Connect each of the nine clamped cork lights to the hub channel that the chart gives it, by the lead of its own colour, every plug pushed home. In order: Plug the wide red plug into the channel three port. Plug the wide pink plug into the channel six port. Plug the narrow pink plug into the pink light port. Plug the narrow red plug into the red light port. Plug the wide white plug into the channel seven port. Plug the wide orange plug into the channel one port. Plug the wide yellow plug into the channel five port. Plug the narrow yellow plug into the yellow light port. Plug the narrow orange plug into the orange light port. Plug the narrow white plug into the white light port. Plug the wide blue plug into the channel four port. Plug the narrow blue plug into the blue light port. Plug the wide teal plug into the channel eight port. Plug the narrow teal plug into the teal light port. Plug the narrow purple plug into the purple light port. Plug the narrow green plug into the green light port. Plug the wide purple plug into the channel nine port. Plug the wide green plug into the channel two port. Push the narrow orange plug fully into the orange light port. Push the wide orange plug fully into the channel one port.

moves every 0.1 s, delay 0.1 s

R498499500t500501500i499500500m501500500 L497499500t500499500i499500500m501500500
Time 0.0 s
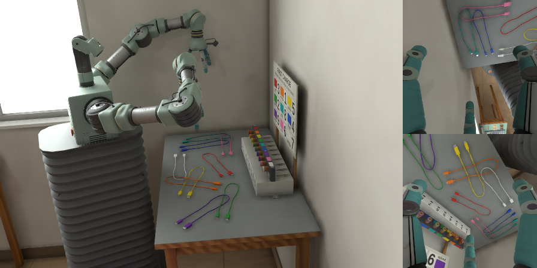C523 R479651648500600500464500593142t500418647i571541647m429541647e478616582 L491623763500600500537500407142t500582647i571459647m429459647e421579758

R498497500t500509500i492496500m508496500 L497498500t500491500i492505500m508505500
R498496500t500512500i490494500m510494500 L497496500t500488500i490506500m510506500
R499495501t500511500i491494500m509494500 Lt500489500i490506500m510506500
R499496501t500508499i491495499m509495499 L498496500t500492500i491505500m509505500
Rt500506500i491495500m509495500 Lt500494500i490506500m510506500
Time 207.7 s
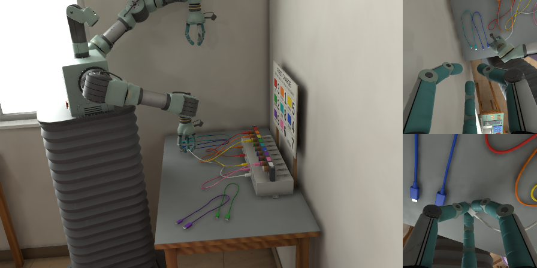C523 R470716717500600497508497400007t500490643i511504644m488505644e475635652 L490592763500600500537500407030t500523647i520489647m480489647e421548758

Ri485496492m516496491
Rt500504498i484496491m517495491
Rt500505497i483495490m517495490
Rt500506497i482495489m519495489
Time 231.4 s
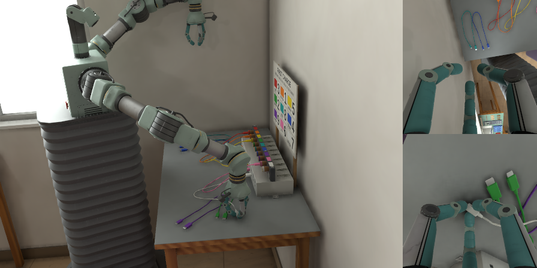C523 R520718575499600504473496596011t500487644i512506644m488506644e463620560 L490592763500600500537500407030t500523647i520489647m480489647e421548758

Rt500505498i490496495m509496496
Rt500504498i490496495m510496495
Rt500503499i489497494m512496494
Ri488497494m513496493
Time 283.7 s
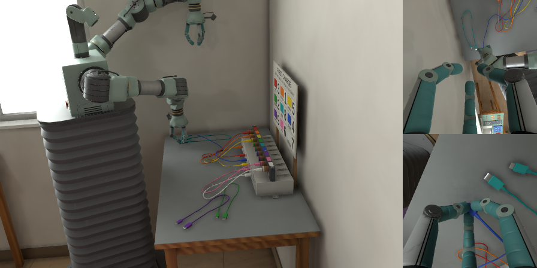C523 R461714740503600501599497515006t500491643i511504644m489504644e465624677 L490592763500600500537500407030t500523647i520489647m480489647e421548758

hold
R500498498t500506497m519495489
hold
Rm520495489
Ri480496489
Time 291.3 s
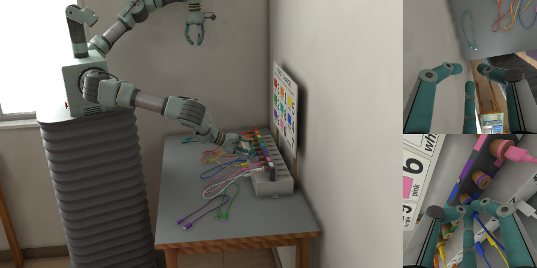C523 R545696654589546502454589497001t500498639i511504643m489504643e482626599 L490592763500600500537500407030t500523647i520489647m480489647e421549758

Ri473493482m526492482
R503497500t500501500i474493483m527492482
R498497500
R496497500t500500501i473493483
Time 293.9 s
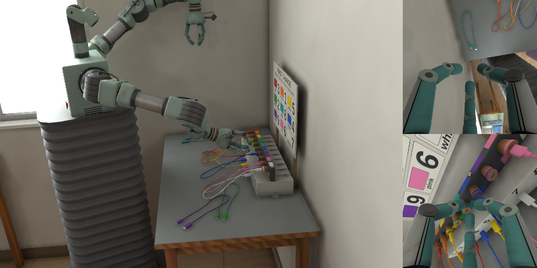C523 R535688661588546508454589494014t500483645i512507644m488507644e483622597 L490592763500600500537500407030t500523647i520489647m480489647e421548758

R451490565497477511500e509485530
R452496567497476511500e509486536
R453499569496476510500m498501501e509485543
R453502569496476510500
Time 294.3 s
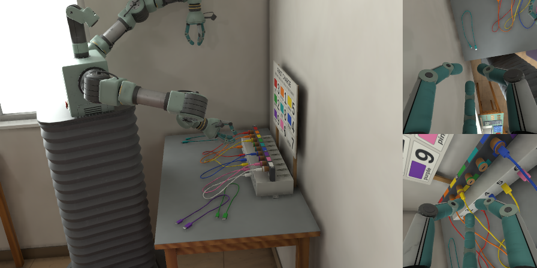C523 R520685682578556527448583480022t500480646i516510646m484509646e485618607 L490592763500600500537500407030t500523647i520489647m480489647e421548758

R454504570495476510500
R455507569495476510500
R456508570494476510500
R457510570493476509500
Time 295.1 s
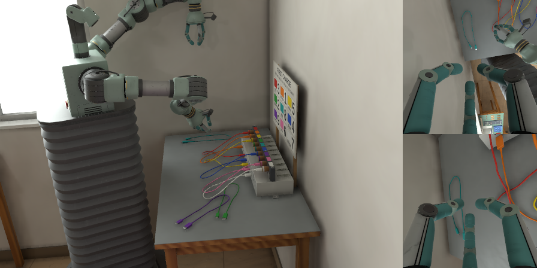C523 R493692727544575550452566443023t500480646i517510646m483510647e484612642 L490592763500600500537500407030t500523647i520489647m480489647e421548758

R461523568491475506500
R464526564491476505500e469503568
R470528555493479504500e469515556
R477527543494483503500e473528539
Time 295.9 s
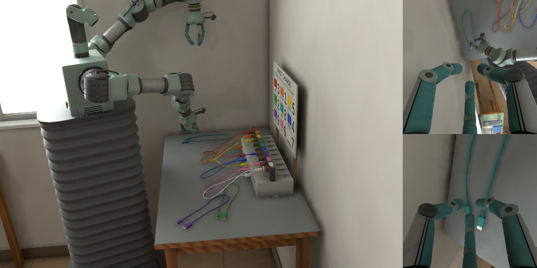C523 R476709759516585550474552419023t500480646i517510646m483510647e470621670 L490592764500600500537500407030t500523647i520489647m480489647e420548758

hold
R499499499500500500500
hold
hold
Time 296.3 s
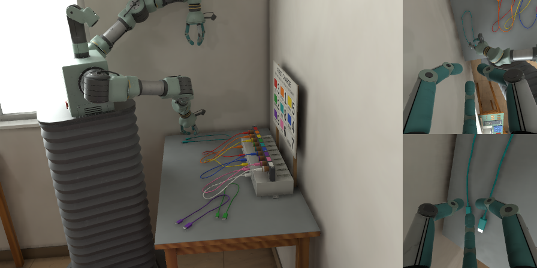C523 R475710760516585550475552418023t500480646i517510646m483510647e470622670 L490592763500600500537500407030t500523647i520489647m480489647e421548758

hold
R501503501
R504508505e492516504
R505513508e488524505
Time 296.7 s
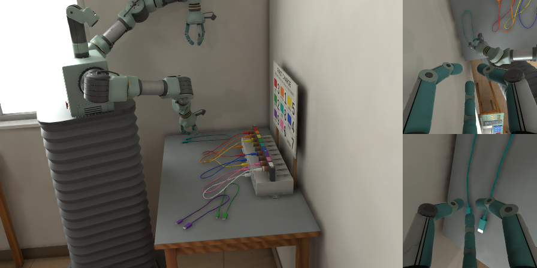C523 R476711760516585550475552418023t500480646i517510646m483510647e469623671 L490592763500600500537500407030t500523647i520489647m480489647e421548758

R506514509e486526506
R504517506
R502518502
R500516500
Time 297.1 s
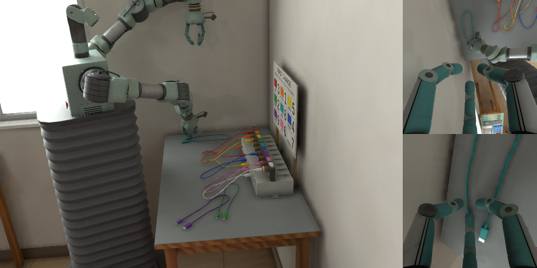C523 R478716763516586549475552418023t500480646i517510646m483510647e465631673 L490592764500600500537500407030t500523647i520489647m480489647e420548758

R499512498
R499506492
R499502485501500500500
R499502476502500499500
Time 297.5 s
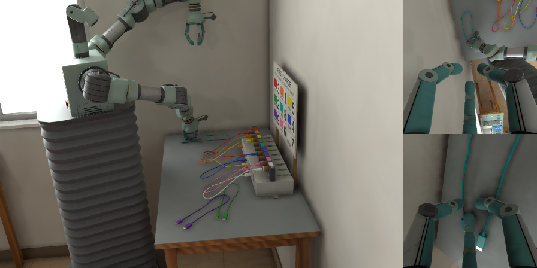C523 R478720763516585550475552418022t500480646i516508646m483508646e465633672 L490592763500600500537500407030t500523647i520489647m480489647e421548758

R499501471503500499500i501503501m499504501
R497501466504500499500i502503501
R495500463505500499500i502504502m499505501
R493500462505499499500i503505502m499506501
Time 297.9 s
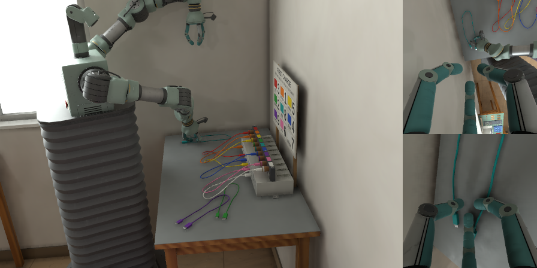C523 R478720755516583553476555420021t500480646i516507645m483507646e471634662 L490592763500600500537500407030t500523647i520489647m480489647e421548758

R492500462505499498500
R491500464505499498500i503506502m498506502
R491501466505500499500m498506502
R491500470504500499500m497506502
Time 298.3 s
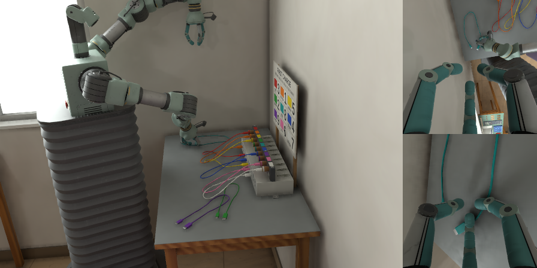C523 R475720744518580557478560423022t500480646i516509646m484509646e475638649 L490592763500600500537500407030t500523647i520489647m480489647e421548758

R492500474i503505502
R495497484
R497494493502500500500t500497500i507507502m494507502
R497490496506499499500m493507502
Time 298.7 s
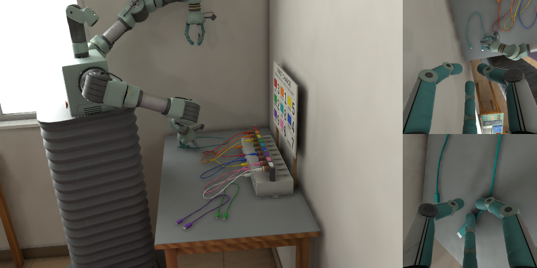C523 R473719737518578560478562425024t500480646i517510647m484511646e477640642 L490592763500600500537500407030t500523647i520489647m480489647e421548758

R496487495511496497500i507505501m493505501
R495485492515485497500i503502500
R495484491516475497500i499497499m497501500
R496486491512466499500i497496498m501497499
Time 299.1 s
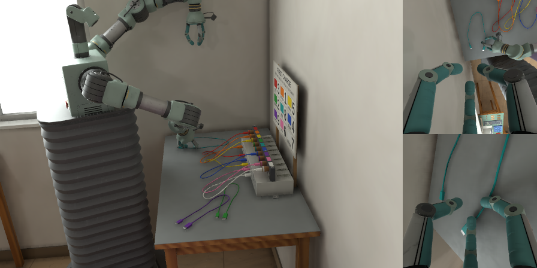C523 R472716737515571569485571431037t500477646i523516648m477517648e478641633 L490592763500600500537500407030t500523647i520489647m480489647e421548758

R496489493507462500500i497496499m503495499
R498492494503463500500
R499495495501467500500
R499496494500473500500
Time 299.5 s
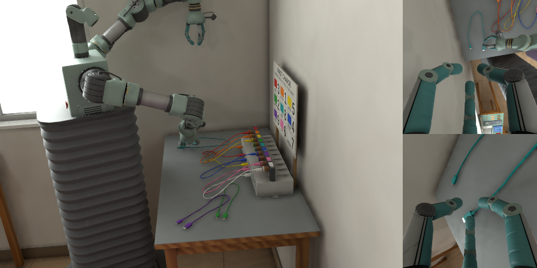C523 R470713735487564575512576437031t500477646i520512647m479512647e482628638 L490592763500600500537500407030t500523647i520489647m480489647e421548758

R498497495500479500500
R498497495
R498498497499493500500
hold
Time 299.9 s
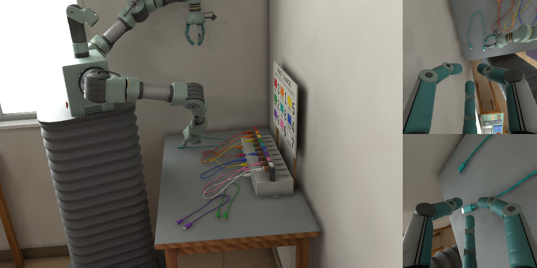C523 R470712733471564571525576441031t500477646i520512647m479512647e482622644 L490592763500600500537500407030t500523647i520489647m480489647e420548758

hold
hold
hold
R499498500500506500500t500502500i497498499m503498499
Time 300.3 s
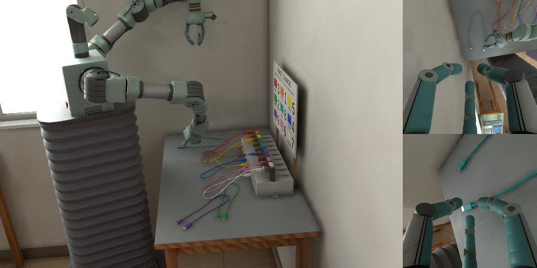C523 R470712733470565570526576440031t500477646i520512647m479512647e482621645 L490592763500600500537500407030t500523647i520489647m480489647e420548758

R499497500500513500500t500505498i492496497m507496497
R497495498500523500500t500501500i497499499m503499499
R498492496499530500500i501501501m499501501
R497490494497534500500
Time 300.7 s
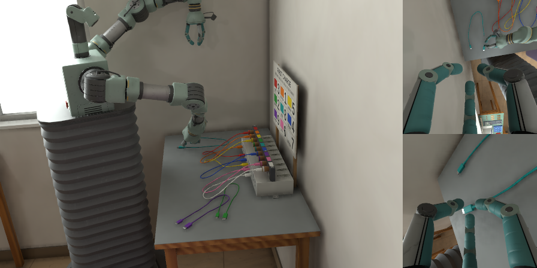C523 R470712734480565573517576437022t500480646i515509645m484510645e483626637 L490592763500600500537500407030t500523647i520489647m480489647e420548758

R499489493494536499500m498501501
R499488494491538500500e491532486
R499488495489539501500
R498488496486541503500
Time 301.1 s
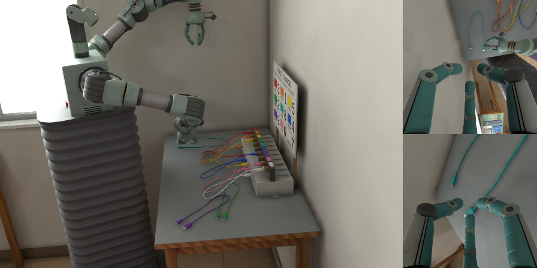C523 R470709732509570571490571431027t500479646i518511647m481511646e481636630 L490592763500600500537500407030t500523647i520489647m480489647e421548758

R498488497483544505500
R498489498481548509500
R497488499480551513500
R497489499480554517500
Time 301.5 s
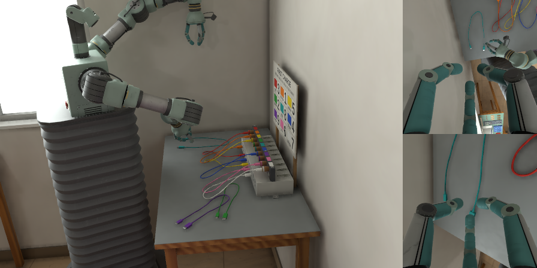C523 R471707730532582547452557433027t500479646i519511647m481511646e477638643 L490592763500600500537500407030t500523647i520489647m480489647e421548758

R496489500482555521500
R495491502485555524500
R495492503489556525500
R494493504493556526500
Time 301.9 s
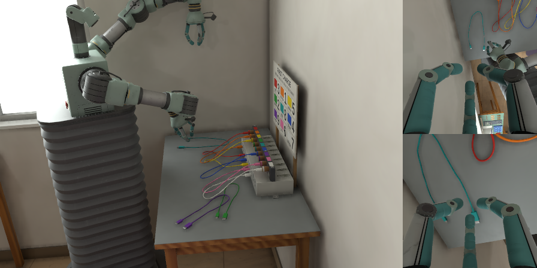C523 R470704730528595512411531467027t500479646i519511647m481511646e473633658 L490592763500600500537500407030t500523647i520489647m480489647e421548758

R493495504498557525500
R492497505502558522500
R491500505504559517500
R490502506504561511500
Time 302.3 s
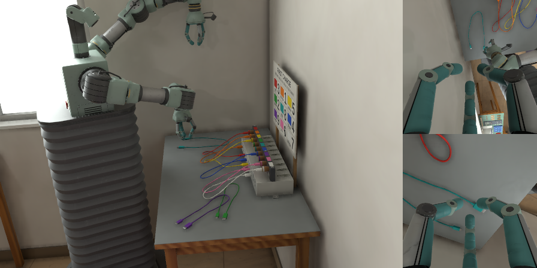C523 R467704731505600499404505526027t500479646i519511647m481511646e472631663 L490592763500600500537500407030t500523647i520489647m480489647e421548758

R489503506503562506500
R489504507502563503500
R490505507501563501500
R491506506501563500500
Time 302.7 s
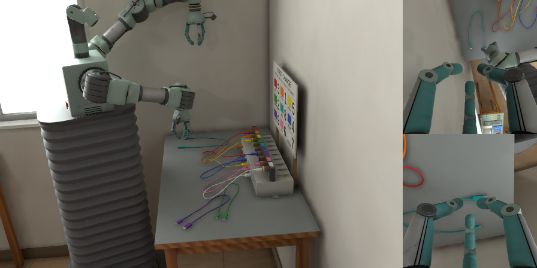C523 R464705734498600502441497581027t500479646i519511647m481511646e471631664 L490592763500600500537500407030t500523647i520489647m480489647e421548758

R492506505501562500500
R494506503500562499500
R496505501500563500500
R497505500500563500500
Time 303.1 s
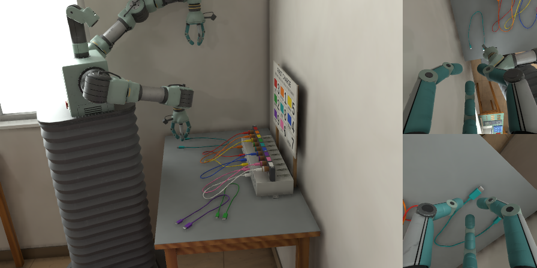C523 R462707736500600503504497600027t500479646i519511647m481511646e470630667 L490592763500600500537500407030t500523647i520489647m480489647e421548758

R498505500501563500500
R498505499501563500500
R499505499501563499500
R500504498500563500500
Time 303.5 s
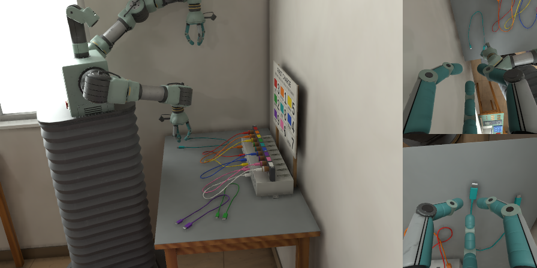C523 R461709736502600502566497575027t500479646i519511647m481511646e469629668 L490592763500600500537500407030t500523647i520489647m480489647e421548758

R500504498500562500500
R500504498500557500500
R500504498500549500500
R500502498500538500500
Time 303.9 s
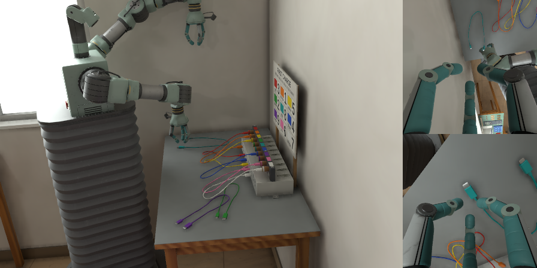C523 R462711736503600500598497519027t500479646i519511647m481511646e468628670 L490592763500600500537500407030t500523647i520489647m480489647e421548758

R501501498500528500500
R500500498500517500500
hold
hold
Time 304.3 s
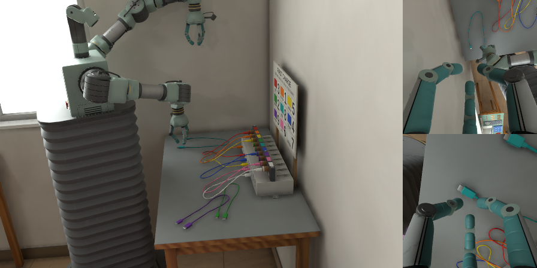C523 R462712735503600499599497489027t500479646i519511647m481511646e468628671 L490592763500600500537500407030t500523647i520489647m480489647e421548758

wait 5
R499498498
hold
R500499497
R500499498
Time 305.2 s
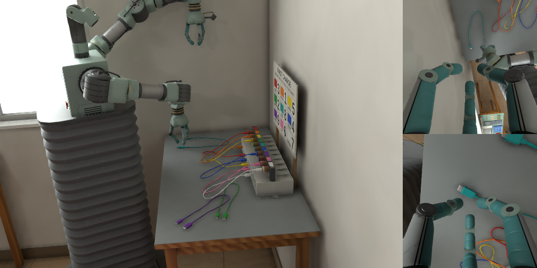C523 R462712735503600499599497488027t500479646i519511647m481511646e468628671 L490592763500600500537500407030t500523647i520489647m480489647e421548758

hold
hold
R497504503501500499500
R494510507
R493515508
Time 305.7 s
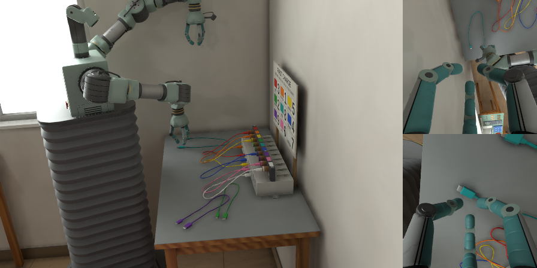C523 R462713736504600499599496488027t500479646i519511647m481511646e467629671 L490592763500600500537500407030t500523647i520489647m480489647e421548758

R495515506
R497514503
R498513501501500500500
R499512500
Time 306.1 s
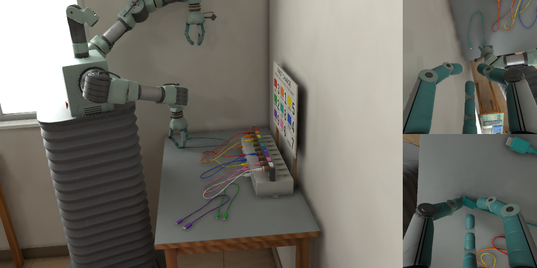C523 R461719738504600499599496488027t500479646i519511647m481511646e464633673 L490592764500600500537500407030t500523647i520489647m480489647e421548758

R499510499t500503500i497498500m503498500
R500507498t500504499i494496498m505497498
R500505498t500505498i491495496m508495496
Rt500505498i492495495m507496496
